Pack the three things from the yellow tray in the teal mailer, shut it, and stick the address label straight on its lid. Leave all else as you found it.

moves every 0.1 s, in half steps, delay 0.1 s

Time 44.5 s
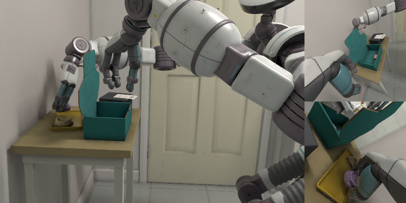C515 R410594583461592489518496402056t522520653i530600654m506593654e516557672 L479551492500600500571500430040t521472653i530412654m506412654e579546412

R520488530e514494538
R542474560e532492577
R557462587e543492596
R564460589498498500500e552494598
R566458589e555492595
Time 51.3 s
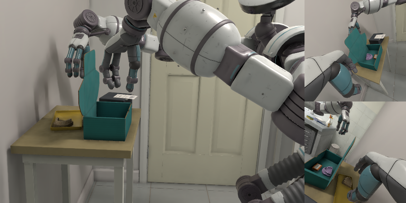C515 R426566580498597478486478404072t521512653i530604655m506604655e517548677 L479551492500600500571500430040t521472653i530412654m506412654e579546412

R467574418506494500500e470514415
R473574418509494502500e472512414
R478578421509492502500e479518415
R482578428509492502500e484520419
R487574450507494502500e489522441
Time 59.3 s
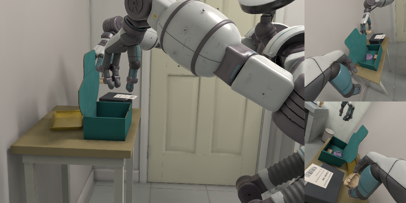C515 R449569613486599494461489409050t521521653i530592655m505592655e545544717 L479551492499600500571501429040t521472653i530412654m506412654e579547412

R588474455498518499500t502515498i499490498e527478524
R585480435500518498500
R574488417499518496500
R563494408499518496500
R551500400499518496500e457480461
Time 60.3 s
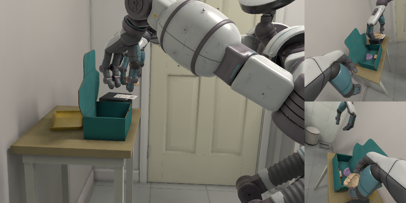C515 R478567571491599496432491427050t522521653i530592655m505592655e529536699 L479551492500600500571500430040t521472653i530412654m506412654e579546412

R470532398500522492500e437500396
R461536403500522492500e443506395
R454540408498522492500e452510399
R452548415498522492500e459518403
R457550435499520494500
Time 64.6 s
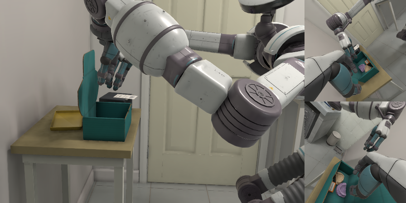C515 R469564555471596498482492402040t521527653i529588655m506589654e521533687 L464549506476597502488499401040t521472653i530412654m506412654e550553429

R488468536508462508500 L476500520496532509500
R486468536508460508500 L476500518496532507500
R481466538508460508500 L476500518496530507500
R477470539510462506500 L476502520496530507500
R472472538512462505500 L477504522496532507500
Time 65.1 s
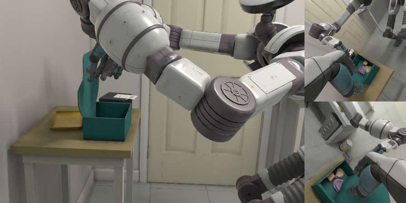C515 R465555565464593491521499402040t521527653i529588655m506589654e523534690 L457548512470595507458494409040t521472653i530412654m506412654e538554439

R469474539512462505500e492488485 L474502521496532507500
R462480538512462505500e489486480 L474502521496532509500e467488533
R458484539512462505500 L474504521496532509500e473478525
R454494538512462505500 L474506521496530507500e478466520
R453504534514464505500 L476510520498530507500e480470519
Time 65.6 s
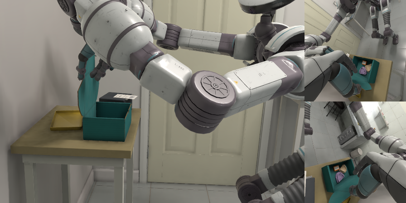C515 R456549575463592487553509416040t521527653i529588655m506589654e520532685 L450549518466593513434487426040t521472653i530412654m506412654e530550447

R459524527511466503500 L480518517498526507500e485474514
R471540517511472503500 L483526513497522505500e492488510
R485534508509484502500 L491520506499514502500
hold
hold
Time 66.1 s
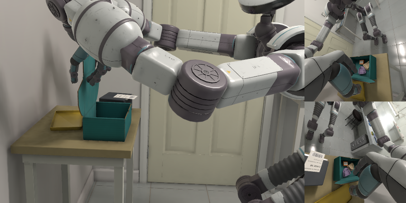C515 R449555580465592485571516432040t521527653i529588655m506589654e517533679 L446554522466592518422483440040t521472653i530412654m506412654e528547450

R502498500
hold
R498502500
R496502501 L496502499
hold
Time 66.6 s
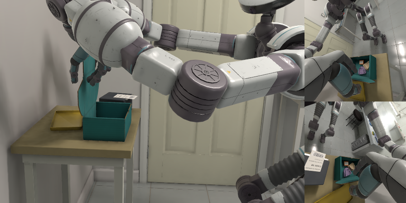C515 R449555580464592486571517431040t521527653i529588655m506589654e517533679 L446554522465592518422483440040t521472653i530412654m506412654e528547450

hold
R500502500
hold
hold
R500522500 L500522500
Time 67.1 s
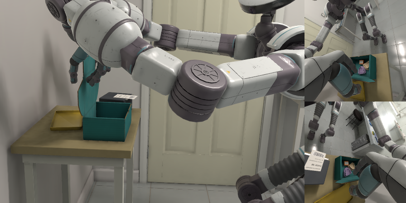C515 R449555580464592486571517431040t521527653i529588655m506589654e517533679 L446554522465592518422483440040t521472653i530412654m506412654e527547450

R501544498 L500546498
R501552498498506499500 L497558497502496500500
R499542496495514497500 L497552497503492497500
R501526498491522498500e513518528 L500532502507482496500
R505512497489526499500 L503512505512472497500e523516476
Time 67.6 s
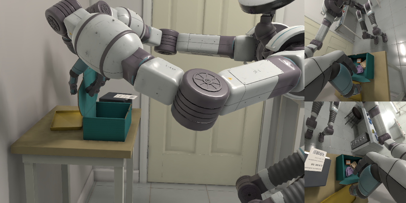C515 R448565579465592486566514427040t521527653i529588655m506589654e519540682 L445565521466592518425485436040t521472653i530412654m506412654e530553447

R507502496485530500500 L507500504514466497500e529510468
R509500494485534500500 L509496502514466499500
R509498494486534501500 L509498504515466500500
R509496496484534504500 L509498504515466502500t500500501
R510498498485532506500t500501500m500499500 L511498503516466504500t500499501
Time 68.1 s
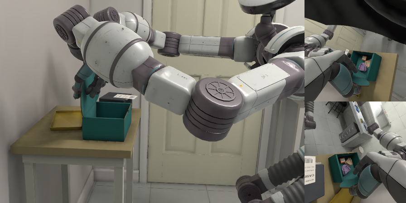C515 R450566578461591487545506411041t521527653i529588655m506589655e523542690 L447565522463591518444493417041t521473653i530412654m506412654e537556441

R512498497485532506500e527504541 L511498503516466504500m499500500
R511498495483534506500e526502539 L512496505518468506500
R511496493481534507500t502502500e526502537 L512496505518468506500t502498500
R511500493482532509500m500498499 L512500505518468506500
R511496493482532509500 L512498505518466506500m500501500
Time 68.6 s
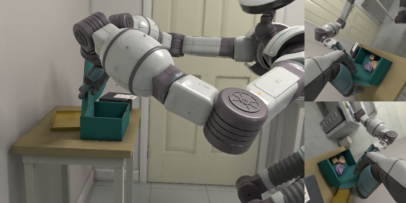C515 R452565577452587488514494401041t520527653i529588655m506589655e530544701 L449564524453587518474506404041t520473654i530412654m506411655e551560430

R512498491484532508500t503502500 L512498507520468505500
R514498488484530508500m499499500 L513498509518468508500t502499499
R515502480487526507500 L517502516513472509500
R520506472494522508500 L523506525507478511500t503499499e534494479
R522510466506514507500m500501501 L527510532496488509500e517488487
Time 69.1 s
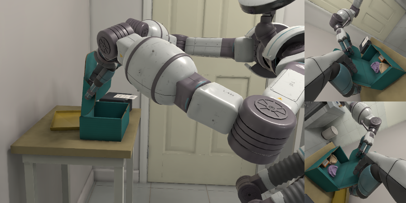C515 R455565574443582491489481402040t521527653i529588655m506587654e533546704 L453564526444581515500519402041t521474653i530412654m506412654e562560422

R524512463514506505500 L527514534488496509500t502497500
R514510474m500501500 L518512524489500507500t501496500
R505506488
Rt501503500 Lt501496500
Lt501496500
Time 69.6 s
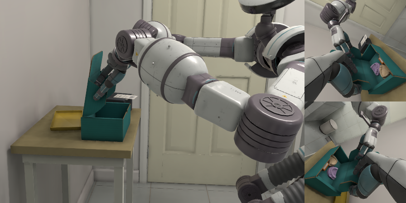C515 R459567568441580498485487402041t522527653i529588655m505588654e530545700 L457566531439579508503513401041t522473653i530412654m506412655e562559422

Rt501504499
hold
hold
Lt500497500
Re500492500
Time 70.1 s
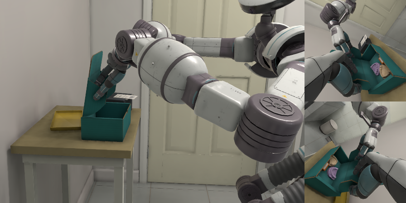C515 R459567568441580498485487402040t522528653i529588655m505588654e530545700 L457566531439579509503513401039t522472653i530412654m506412655e562559422

R501506498501502504500t500503500 L500504502500502506500
R503508497500504508500 L500506502500504510500
hold
R502502500 Lt501498499
hold
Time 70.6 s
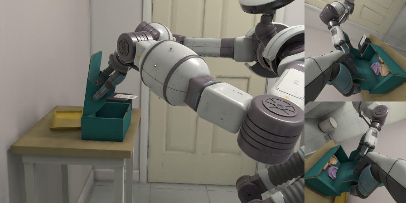C515 R459568568438578499484486402040t521528653i529588655m505588654e530545700 L457566531435576510500513401039t521471654i530412654m506412655e563559421

Rt500502500i500498500m500498500 Lt500498499i500501500m500502500
Rt500501500i500495500m500495500 Lt500499500i500504500m500505500
Rt501500500 Lt500500501m500505500
Rt501500500i500495500m500495500 Li500504500m500505500
Ri500495500m500495500 Lt500499500i500504500m500505500
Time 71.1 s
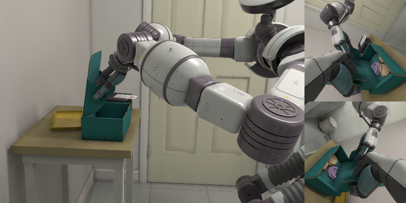C515 R459568568438578499484486402035t521527653i529583655m505583654e530545700 L457566532436576510500513401036t521474654i530416654m506417655e563559421

Ri500495500m500495500 Li500504500m500505500
Ri500495500m500495500 Li500504500m500505500
Ri500495500m500495500 Li500504500m500505500
Ri500495500m500495500 Li500504500m500505500
Ri500495500m500495500 Li500504500m500505500
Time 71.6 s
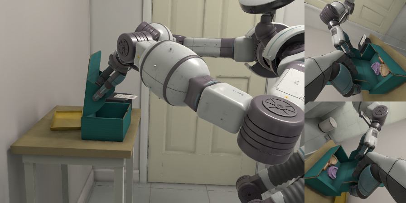C515 R459568568438578499484486402028t521526654i529575655m506575654e530545700 L457566532436576510500513401029t520474654i530422654m506425655e563559421

Ri500495500m500495500 Li500505500m500505500
Ri500495500m500495500 Li500505500m500505500
Ri500494500m500495500 Li500505500m500506500
Ri500494500m500495500 Li500505500m500506500
Rt501506499i500499499m500500499 Li500505500
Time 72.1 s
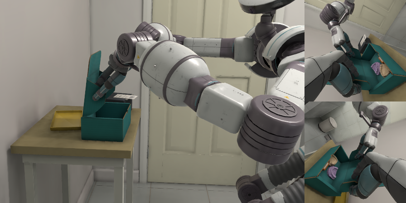C515 R459568568438578499484486402020t521526654i529567655m506567655e530545700 L457566532436576510500513401021t520474654i530430655m506434655e563559421

Rt501510499i500498498m500500499 Li500505500
Rt501514498i500497498m500500499 Lt501494500i500501500
Rt501514497i500495498m501498499 Lt501490499i500501499m500502499
Rt501512498i500495499m501496499 Lt502487498i500503498m500503498
Rt501509498i500496499 Lt502486497i500506498m500504498
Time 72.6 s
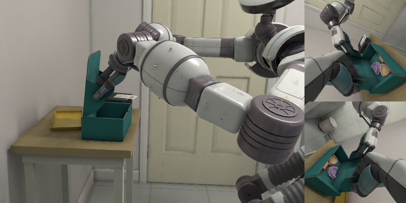C515 R459568568438578499484486402004t522539652i529561652m506565653e530546700 L457566532436576510500513401011t521467653i530434654m506438654e563559421

Rm500497500
Rt501507499i500496499m500497500 Lt501490498i500505499m500503500
Lm500503500
Rt501508499i500495499m500498500 Lt501492498i500503499
R501502498500500502500t501509498i500494499m500498500 L500502502499500502500t501492498i500504499m501503499
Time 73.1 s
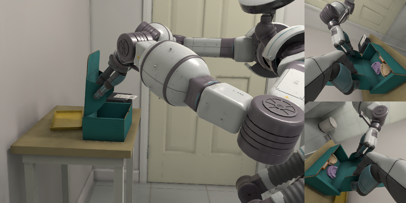C515 R459568568438578499484486402000t522540652i530560653m506561653e530545700 L457566532436576510500513401000t522460652i530439653m506441654e563559421

R508508498500500506500m500498500 L508506500500500508500t501491498
R516514498499500513500t501510498i499493498m500497500 L516514500502500516500
R524522498499500519500 L524522498502500526500i500504499
R526528498500498523500 L528528497504500532500
R526532498500498525500i500493497 L528534497504502534500t501491498i499505498
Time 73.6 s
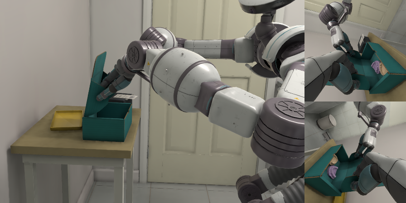C515 R463570568430572499486484402000t521540653i529560654m506559654e531549702 L460569531426566510499514401000t522460652i530440653m507441654e569560418

R524536498500498525500t502511497m500499499 L526538498503502536500
R524538498498498525500 L524540498503502536500
R522538499498498525500e521556511 L522540499502502534500
R518536499500498523500 L518540499502504532500
R515534502503496520500 L516538498501506529500
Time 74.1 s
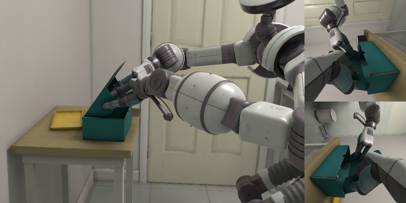C515 R468578567416555497491481402000t521541653i530560654m506559653e536563705 L465576531409540512493516401000t521460652i529440653m507441654e585561412

R510530508506494517500 L512530491498508523500
R507522513507492513500 L507524488494508518500
R505512513508490506500 L503514487492508510500
R503506514508492500500 L500508485493506504500t504490498m500504498
R500502510506494499500 L498502484494504501500
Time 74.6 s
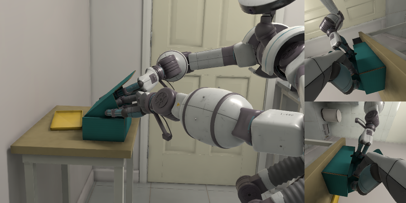C515 R470582570411545494499487401000t521541653i530559654m506561654e541567710 L467581528405525518484510402000t520459652i529441653m506440654e592558409

R499502504 L500502490498502499500
Rt503509498m500495498
Lt503493498m500508496
hold
Rt502505499i500496499m500497499
Rt500501500i500499500m501500500
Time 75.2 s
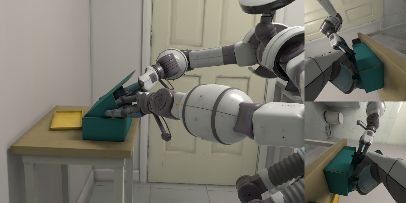C515 R471582570411546493501488401000t521541653i530560654m505562655e542565710 L467581527405525519483508402000t521459652i529440653m505438655e592554409

R499502502500502500500t500499500i500501500
Ri500501500m500501500
Rt500499500i500502500m500501499
R499500502t500499500i500505501
Rt500495499i500500497m500504499
Rt501492500i500517499m500511500
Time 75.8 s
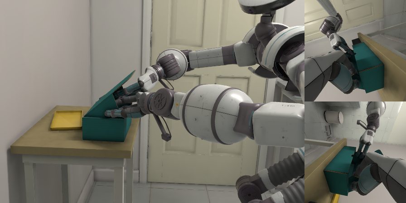C515 R471583570411546494500488401003t520539653i530561654m506565655e542566710 L467581527405526519483508402000t521459652i529440653m505439655e592554409

Rt501492500i500523497m500513500
Rt501496501i500523499m500511500
Rt500500501i500508501
Ri500498502
Rt500503500i500495502
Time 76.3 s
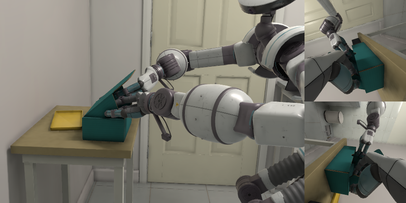C515 R471583571411546494500488401029t521532653i530584653m506579654e542566710 L467581527405526518483508402000t521459652i529440653m505439655e592554409

Rt500503500i500496501
Rt500503500
Rt500503500
R510492500t500503500i500498500m500498500
R534470498t500503499m500499500 Li500503499
